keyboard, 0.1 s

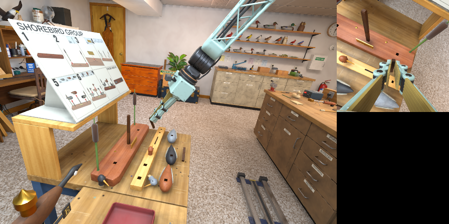R -36 329 745, -53 85 9, -11 -17 98, 10. Camera 1254, 3 37 93, 100 -9 0

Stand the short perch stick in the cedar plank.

> a7 f1 w2 k1 e1 j3 x10
